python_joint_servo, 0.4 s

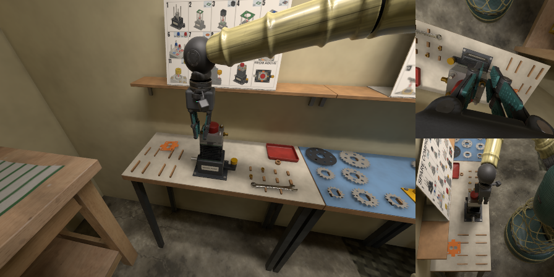R joints 140 23 62 109 -47 -74 76, 595 33 220, 0 1 -100, 14 99 1, 18. Torso joints 442. Camera 139 1 508, 82 2 -57, 2 -100 0
arm.servo_j([2.445, 0.405, 1.085, 1.911, -0.824, -1.289, 1.333])
arm.gripper.move(0.018)
torso.move(0.442)

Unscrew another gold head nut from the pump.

arm.servo_j([2.567, 0.296, 0.924, 1.879, -0.675, -1.182, 2.002])
arm.gripper.move(0.027)
